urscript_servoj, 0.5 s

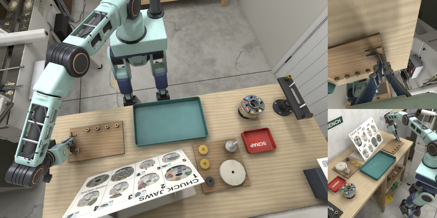R joints 30 76 4 37 -19 96 -25, 485 -340 43, -54 -1 -84, 0 -100 1, 4. Torso joints 414. Base. Camera 740 59 809, -41 5 -91, 16 99 -2
servoj([0.5267, 1.3239, 0.0634, 0.6488, -0.3335, 1.6772, -0.4385])
rq_move(247)
set_torso([0.414])
set_base([0.000, 0.000, 0.0000])

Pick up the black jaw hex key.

servoj([0.4824, 0.9954, 0.0172, 1.1535, -0.3992, 1.3004, -0.2837])
rq_move(255)
